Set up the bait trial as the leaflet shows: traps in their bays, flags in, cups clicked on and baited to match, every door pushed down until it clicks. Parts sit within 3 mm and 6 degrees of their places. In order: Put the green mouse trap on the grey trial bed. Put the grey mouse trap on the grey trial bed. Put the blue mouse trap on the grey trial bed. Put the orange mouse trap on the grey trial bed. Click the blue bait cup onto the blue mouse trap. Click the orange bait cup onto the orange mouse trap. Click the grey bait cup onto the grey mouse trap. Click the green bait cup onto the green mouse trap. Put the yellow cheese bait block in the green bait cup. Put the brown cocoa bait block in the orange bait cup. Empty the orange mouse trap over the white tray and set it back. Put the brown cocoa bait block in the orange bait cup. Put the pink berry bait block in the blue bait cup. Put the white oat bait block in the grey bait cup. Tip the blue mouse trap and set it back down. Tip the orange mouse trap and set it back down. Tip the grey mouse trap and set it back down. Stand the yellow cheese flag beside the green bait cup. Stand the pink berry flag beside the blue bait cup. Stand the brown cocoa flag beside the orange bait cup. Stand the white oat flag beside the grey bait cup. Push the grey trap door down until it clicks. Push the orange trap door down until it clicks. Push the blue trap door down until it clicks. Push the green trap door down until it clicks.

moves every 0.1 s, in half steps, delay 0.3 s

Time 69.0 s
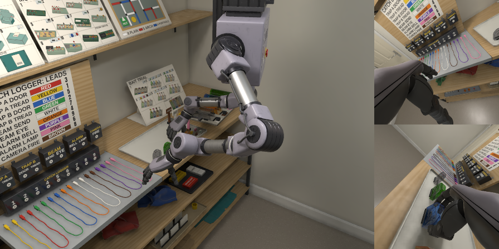C529 R478753668486598510427497432040t513519624i524581626m505567624r487570622l467571609e570680651 L468712525500600500596500472096t515512623i526395624m505394625r484394622l460398603e552632474

R503422507500504500500
R507404518498512500500
R514402533498524498500
R520408553498536498500
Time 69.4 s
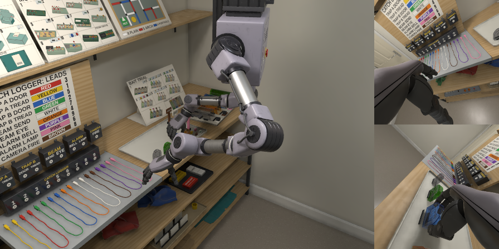C529 R478748668486598510427497432040t513518624i524581626m505566624r487568622l467569609e571680650 L468712525500600500596500472096t515512623i526395624m505394625r484394622l460398603e552632474

R528426568498548498500
R534448580498558498500
R536470586499562496500
R538484587499562496500
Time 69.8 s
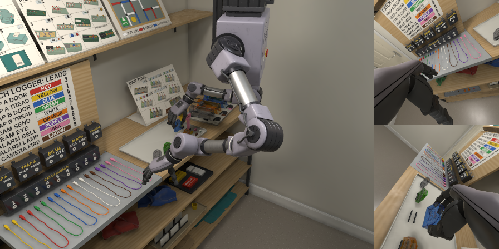C529 R482727677489599512415497447040t513518624i524581626m505566624r487568622l467569609e581678655 L468712525500600500596500472096t515512623i526395624m505394625r484394622l460398603e552632474

R538490589500562498500
R540494587500562498500t505522495
R543496586500562498500
R545496586501562496500
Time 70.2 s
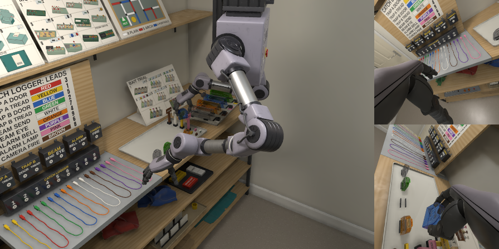C529 R488721692496599513402499482040t513518624i524581626m505566624r487568622l467569609e589675663 L468712525500600500596500472096t515512623i526395624m505394625r484394622l460398603e552632474

R547496584501562496500
R547496584501562496500
R551498585501562496500
R555498586501564496500
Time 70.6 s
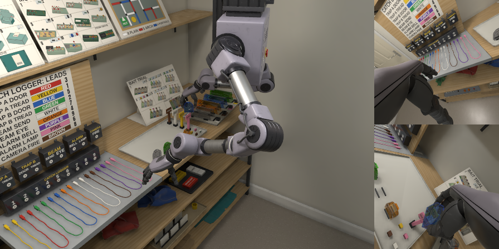C529 R499719711505599512405501532040t515518624i524581626m505566624r487568622l467569609e598668678 L468712525500600500596500472096t515512623i526395624m505394625r484394622l460398603e552632474

R559498587501562496500
R561500585501562496500
R561500583501562496500
R565500584501564496500
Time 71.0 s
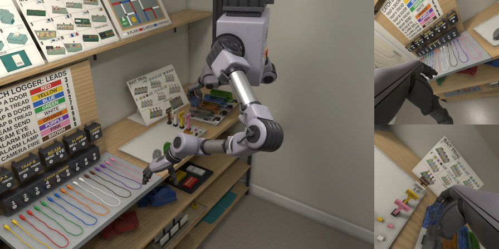C529 R509719728511599507428503569040t515518624i524581626m505566624r487568622l467569609e602660692 L468712525500600500596500472096t515512623i526395624m505394625r484394622l460398603e552632474

R566500580501562496500
R570500583499562496500
R572500581499562496500
R574500579499562496500
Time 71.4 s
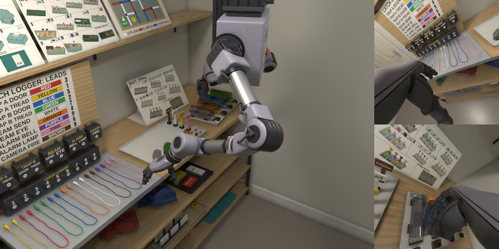C529 R520719743515599502459505591040t515518624i524581626m505566624r487568622l467569609e603652703 L468712525500600500596500472096t515512623i526395624m505394625r484394622l460398603e552632474

R575500577499562496500
R576500580501562496500
R577500578501560496500
R577506574499558496500
